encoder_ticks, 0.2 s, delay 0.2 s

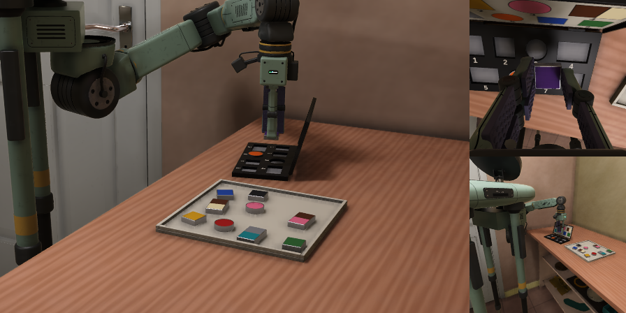R joints -40 106 69 115 67 101 115, 603 -147 908, 1 0 -100, -27 -96 0, 29. Torso joints 540. Base. Camera 297 -1476 1276, 16 94 -30, 99 -16 2
1596,3258,2837,3353,2806,3194,3362,29,540,0,0,2048

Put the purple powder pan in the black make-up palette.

1470,3243,2870,3338,2836,3177,3543,20,540,0,0,2048
